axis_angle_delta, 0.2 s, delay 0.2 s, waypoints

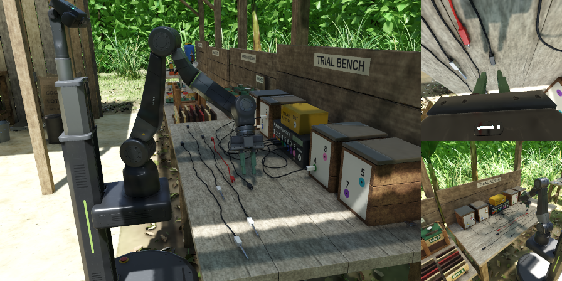R 439 -273 64, -3 -42 -91, 100 -8 0, 23. Base. Camera 153 -1291 512, 15 94 -30, 99 -16 -3

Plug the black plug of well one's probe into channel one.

position: 0.3 0.2 -1.4; rotation: -0.26 0.29 0.92 0.2
